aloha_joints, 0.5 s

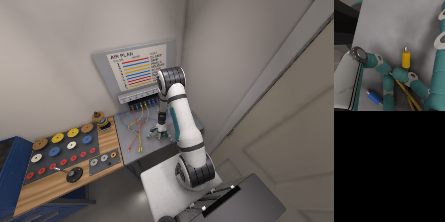R joints 8 48 115 18 39 13, 425 1 8, -31 24 -92, 73 -55 -40, 9, tips 0 -11 130, 105 -34 136, 9 8 132, -10 11 134, -104 -34 136. Torso joints 798. Base. Camera 12 152 880, 57 -29 -77, -45 -89 0
[0.135, 0.835, 2.001, 0.316, 0.687, 0.228, 0.06, 0.000, -0.011, 0.130, 0.105, -0.034, 0.136, 0.009, 0.008, 0.132, -0.010, 0.011, 0.134, -0.104, -0.034, 0.136, 0.798, 0.000, 0.000, 0.000]

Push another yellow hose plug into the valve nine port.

[0.136, 0.784, 2.023, 0.304, 0.716, 0.242, 0.00, 0.000, -0.011, 0.131, 0.100, -0.033, 0.139, 0.006, 0.008, 0.131, -0.006, 0.009, 0.131, -0.096, -0.031, 0.142, 0.798, 0.000, 0.000, 0.000]
